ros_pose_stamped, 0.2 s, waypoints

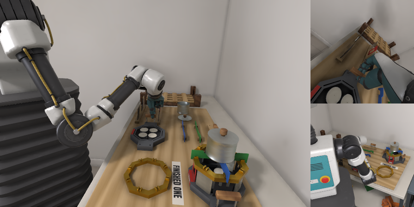R 437 -212 76, 5 2 -100, 63 78 5, 8, tips 15 34 124, 23 58 125, 8 57 125, -10 43 56, -22 42 51. Base. Camera 27 -773 391, 57 75 -35, 80 -60 1
pose: {position: {x: 0.4370, y: -0.2121, z: 0.0760}, orientation: {x: 0.334, y: 0.942, z: 0.018, w: 0.019}}
gripper: {position: 0.0077}
thumb: {thumb_x: 0.0153, thumb_y: 0.0344, thumb_z: 0.1238}
index: {index_x: 0.0226, index_y: 0.0575, index_z: 0.1250}
middle: {middle_x: 0.0081, middle_y: 0.0566, middle_z: 0.1249}
ring: {ring_x: -0.0098, ring_y: 0.0430, ring_z: 0.0557}
little: {little_x: -0.0217, little_y: 0.0421, little_z: 0.0508}
base: {forward: 0.0000, left: 0.0000, turn_left: 0.000}

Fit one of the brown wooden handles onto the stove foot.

pose: {position: {x: 0.4364, y: -0.2117, z: 0.0742}, orientation: {x: 0.334, y: 0.942, z: 0.011, w: 0.019}}
gripper: {position: 0.0096}
thumb: {thumb_x: 0.0153, thumb_y: 0.0322, thumb_z: 0.1239}
index: {index_x: 0.0226, index_y: 0.0596, index_z: 0.1251}
middle: {middle_x: 0.0080, middle_y: 0.0588, middle_z: 0.1250}
ring: {ring_x: -0.0099, ring_y: 0.0432, ring_z: 0.0555}
little: {little_x: -0.0208, little_y: 0.0408, little_z: 0.0519}
base: {forward: 0.0001, left: 0.0001, turn_left: 0.000}
